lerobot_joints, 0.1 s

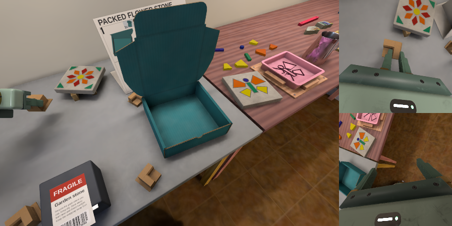R joints 96 129 -53 142 128 -94 -105, 297 -471 270, 51 -16 -84, -46 -88 -12, 110. L joints 39 90 -35 124 -137 64 27, 502 416 107, 59 0 -80, 0 -100 0, 19. Torso joints 240. Base. Head 0 52. Camera 184 0 467, 61 0 -79, 0 -100 0
{"right_j1.pos": 95.5, "right_j2.pos": 128.7, "right_j3.pos": -53.4, "right_j4.pos": 141.7, "right_j5.pos": 127.9, "right_j6.pos": -93.9, "right_j7.pos": -104.7, "right_grip.pos": 100, "left_j1.pos": 39.1, "left_j2.pos": 89.5, "left_j3.pos": -35.4, "left_j4.pos": 124.0, "left_j5.pos": -137.1, "left_j6.pos": 63.9, "left_j7.pos": 26.7, "left_grip.pos": 17, "t1.pos": 240.5, "forward.pos": 0.0, "left.pos": 0.0, "turn_left.pos": 0.0, "pan.pos": 0.1, "tilt.pos": 52.0}

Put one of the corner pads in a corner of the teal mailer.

{"right_j1.pos": 95.5, "right_j2.pos": 128.7, "right_j3.pos": -53.4, "right_j4.pos": 141.7, "right_j5.pos": 127.9, "right_j6.pos": -93.8, "right_j7.pos": -104.8, "right_grip.pos": 100, "left_j1.pos": 42.0, "left_j2.pos": 83.3, "left_j3.pos": -33.9, "left_j4.pos": 129.0, "left_j5.pos": -140.8, "left_j6.pos": 73.0, "left_j7.pos": 21.7, "left_grip.pos": 15, "t1.pos": 240.5, "forward.pos": 0.0, "left.pos": 0.0, "turn_left.pos": 0.0, "pan.pos": 0.1, "tilt.pos": 52.0}
